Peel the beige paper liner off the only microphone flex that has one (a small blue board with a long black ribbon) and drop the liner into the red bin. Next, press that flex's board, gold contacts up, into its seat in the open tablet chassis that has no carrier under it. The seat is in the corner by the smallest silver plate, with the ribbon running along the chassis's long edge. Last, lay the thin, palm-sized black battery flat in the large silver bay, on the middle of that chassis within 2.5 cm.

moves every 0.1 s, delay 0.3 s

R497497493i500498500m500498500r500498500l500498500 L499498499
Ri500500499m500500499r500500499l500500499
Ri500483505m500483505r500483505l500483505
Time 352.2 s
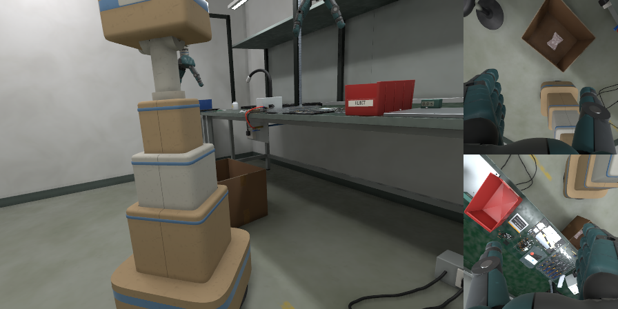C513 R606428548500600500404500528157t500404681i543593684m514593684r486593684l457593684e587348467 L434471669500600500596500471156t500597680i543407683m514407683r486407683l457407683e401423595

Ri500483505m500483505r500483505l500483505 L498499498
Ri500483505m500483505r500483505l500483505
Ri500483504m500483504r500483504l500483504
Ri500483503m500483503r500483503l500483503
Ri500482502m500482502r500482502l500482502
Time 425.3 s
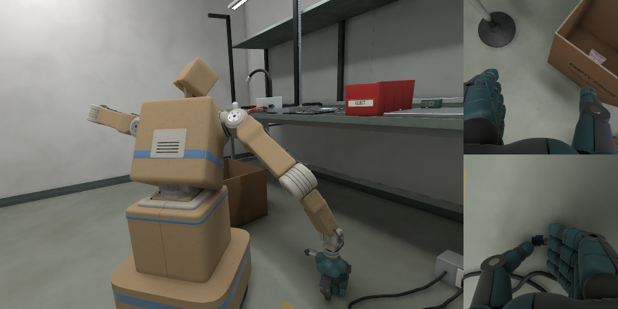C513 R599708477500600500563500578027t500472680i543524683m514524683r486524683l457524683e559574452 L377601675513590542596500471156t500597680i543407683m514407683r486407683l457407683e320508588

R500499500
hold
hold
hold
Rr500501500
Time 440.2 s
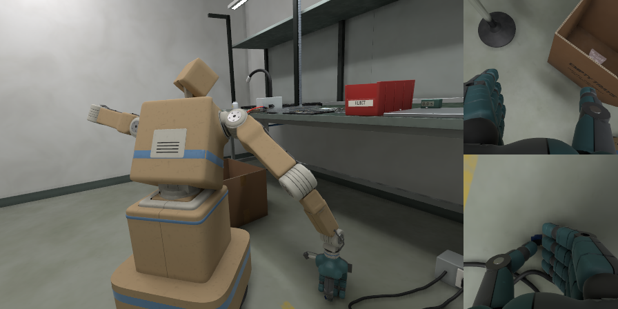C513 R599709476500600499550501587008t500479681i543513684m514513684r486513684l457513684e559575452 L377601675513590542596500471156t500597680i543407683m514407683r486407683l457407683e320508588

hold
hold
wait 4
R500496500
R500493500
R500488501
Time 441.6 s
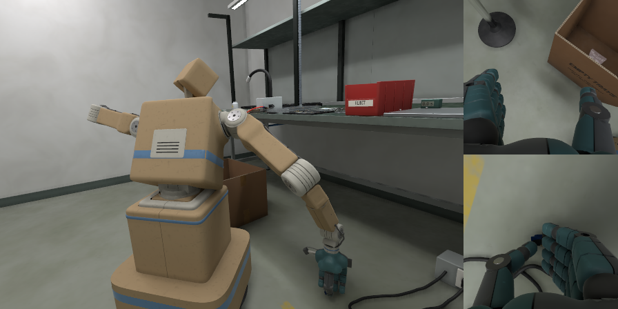C513 R599703477500600499550501587008t500479681i543513684m514513684r486513684l457513684e560570450 L377601675513590542596500471156t500597680i543407683m514407683r486407683l457407683e320508588

R499467510
R498469509
R498476507
R498483504
R499491502
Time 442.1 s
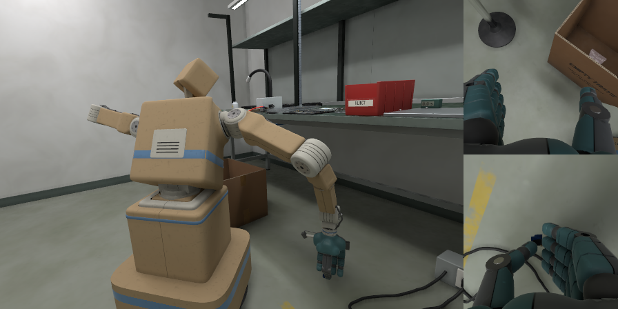C513 R598686482500600499550501587008t500479681i543513684m514513684r486513684l457513684e568553447 L377601675513590542596500471156t500597680i543407683m514407683r486407683l457407683e320508588

R499496501
hold
hold
hold
hold
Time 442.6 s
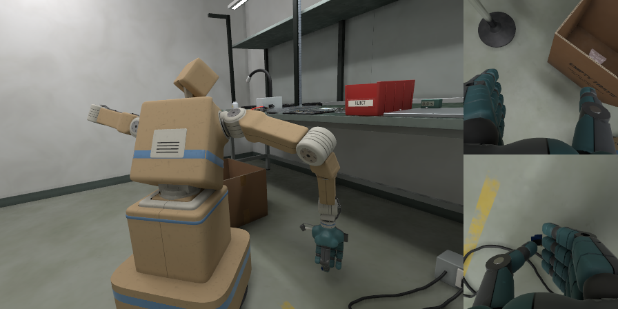C513 R597680484500600499550501587008t500479681i543513684m514513684r486513684l457513684e573543448 L377601675513590542596500471156t500597680i543407683m514407683r486407683l457407683e320508588

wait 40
R501497500 L498495497e496508498
R501494500e500498500 L497491497e493515495
R500490501e499495498 L497488498e490523493
R500487501e498493497 L497485498501500500500e489528492
R500485501e497491496 L497482498e491529491
R500482500501500500500e497489495 L498479497e494529492
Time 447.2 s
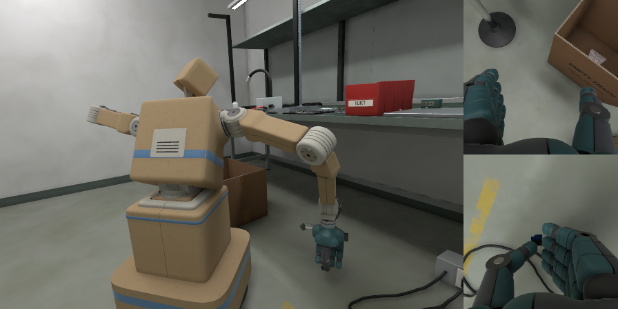C513 R598679484500600499550501587008t500479681i543513684m514513684r486513684l457513684e573543448 L377600675513590542596500471156t500597680i543407683m514407683r486407683l457407683e319510587

R500479500e497486494 L498478497e497526493
R500476500e499483495 L498476498e499519495
R500473500e501479496 L498473499e501510497
R500475500e500481496 L499474499e503509498
R500479500e498486495 L499478499e504512498
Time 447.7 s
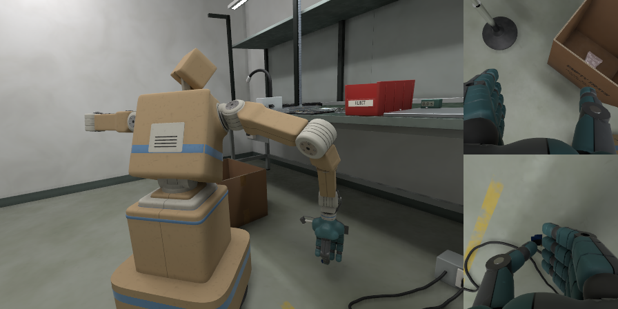C513 R598670484500600500550500587008t500479681i543513684m514513684r486513684l457513684e572536445 L377590674513589543596500471156t500597680i543407683m514407683r486407683l457407683e316519583

R500481500e497488495 L499480499e505512498
R500480500e497487495 L499480499e506508498
R500480499e497488495 L499480499e506506498
R500480499e497487495 L499480499e507504499
R500480500e497488496 L499480499e507502499
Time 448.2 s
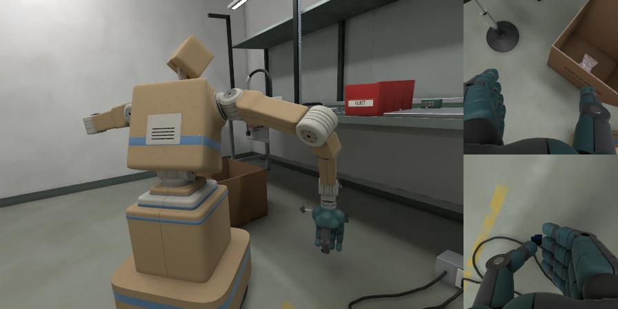C513 R598658485500600500550500587008t500479681i543513684m514513684r486513684l457513684e571525442 L377577674513589543596500471156t500597680i543407683m514407683r486407683l457407683e317521581

R500481500e497489496 L500480499e508502499
R500479500e497486496 L500479500e508499500
R500478500e498486496 L499479500e508497500
R500479500e497487496 L499480499e508496499
R499480499e496488496 L499480499e508496499
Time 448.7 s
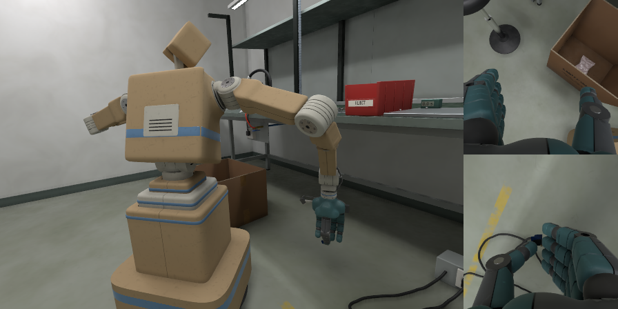C513 R598648485500600500550500587008t500479681i543513684m514513684r486513684l457513684e570518439 L377568674513589543596500471156t500597680i543407683m514407683r486407683l457407683e319520580

R499478500e497486496 L499478499e508493500
R500478500e497485496 L499478499e508492500
R500479500e497487497 L499479499e508493500
R500478499e498485497 L500478499e508491500
R500478499e498485497 L500478500e508490500
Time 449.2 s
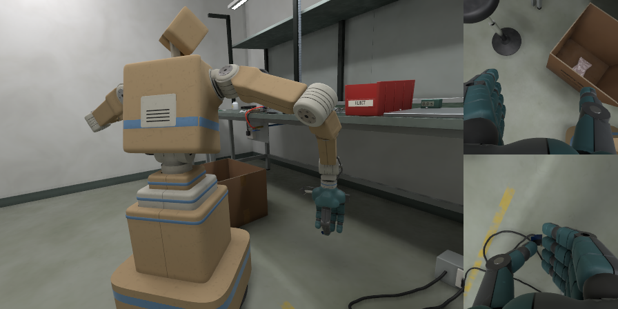C513 R598636485500600500550500587008t500479681i543513684m514513684r486513684l457513684e569509437 L377556674513589543596500471156t500597680i543407683m514407683r486407683l457407683e323515579

R499479499e498486497 L499479500e508490500
R499479500e498487497 L499480499e507490500
R500479500e498487498 L499480499e507489500
R500480499e497487498 L499480499e508489500
R500479499e498485498 L500479499e507488500
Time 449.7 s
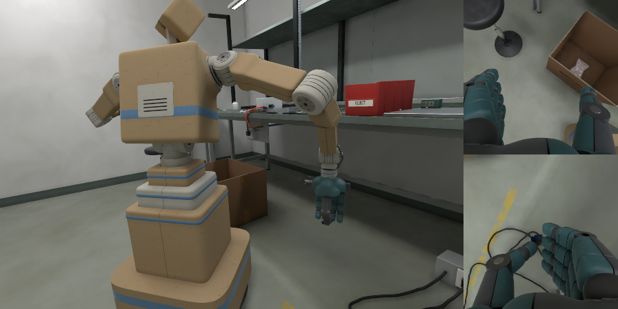C513 R598625484500600500550500587008t500479681i543513684m514513684r486513684l457513684e567500435 L377544674513589543596500471156t500597680i543407683m514407683r486407683l457407683e326509579

R500479499e498485498 L499479499e507487500
R499479499e498487498 L499480499e507487500
R499479500e498486498 L499480499e507487500
R500478500e499484499 L500479499e507486501
R500479499e498486499 L499480500e507486501
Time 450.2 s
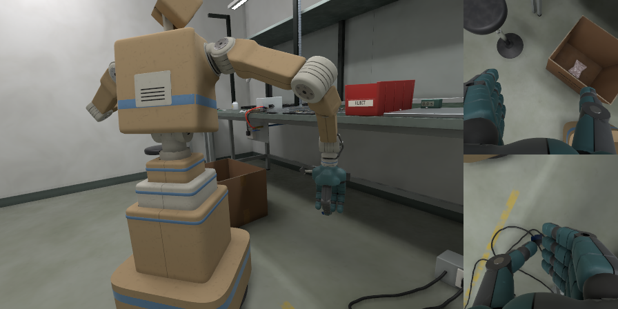C513 R598614484500600500550500587008t500479681i543513684m514513684r486513684l457513684e566491433 L377534674513589543596500471156t500597680i543407683m514407683r486407683l457407683e328501578

R500478499e498485499 L499478500e507484501
R499477500e499484499 L499478499e506484501
R499478499e499485499 L499479499e506484501
R499479499e498486499 L499480499e506484500
R499478499499500500500e498485500 L499478499e506483501
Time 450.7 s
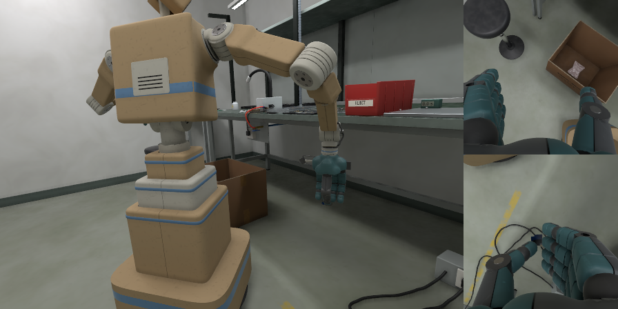C513 R598604484500600500550501587008t500479681i543513684m514513684r486513684l457513684e565482431 L377524674513589543596500471156t500597680i543407683m514407683r486407683l457407683e331492578

R499478499e499484500 L499478499e506483501
R500479500e499485500 L500480499e506484501
R500479500e499484499 L500480499e506484501
R499480499e499485500 L499480499e506484501
R499482499e497487500 L499482499e506485501
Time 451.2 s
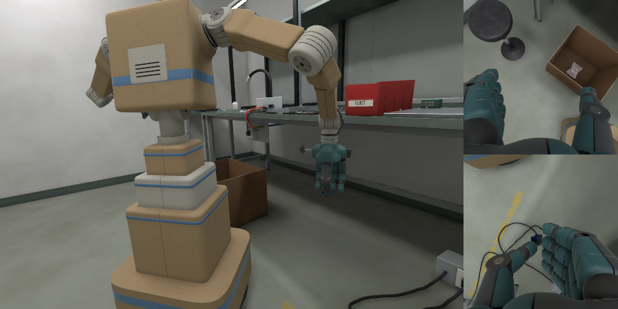C513 R598591484500600499550501587008t500479681i543513684m514513684r486513684l457513684e564472430 L377512674513590543596500471156t500597680i543407683m514407683r486407683l457407683e333482577

R499485499e496491501 L499486499e507486500
R500488500e497493501 L499489499e506490500
R500492499e499495501 L499492499e504494501
R499495499e500498501 L499496499499500500500e503498502
hold
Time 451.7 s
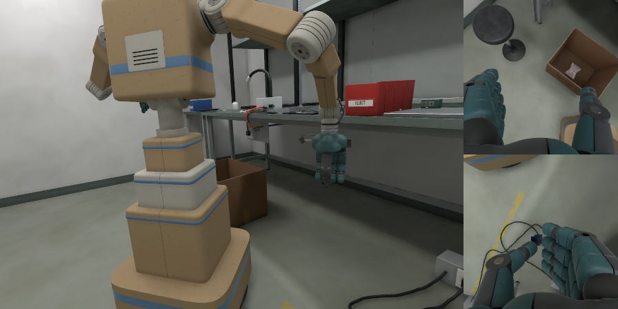C513 R597582484499600499550501587008t500479681i543513684m514513684r486513684l457513684e563464430 L377502674513590543596500471156t500597680i543407683m514407683r486407683l457407683e335473577

hold
hold
R500496499 L499496499
R500493500e500496501 L499492500e502496501
R499488500e500492501 L499487500e503490500
